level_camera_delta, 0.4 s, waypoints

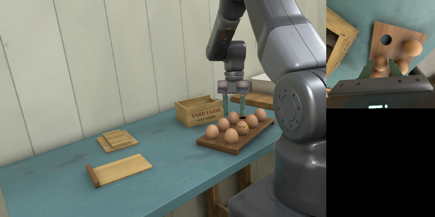R 224 347 942, -8 98 -18, 91 0 -42, 48. Base. Camera 405, -3 30 95, 99 11 0

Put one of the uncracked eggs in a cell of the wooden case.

R500500500500500500490 B500500500
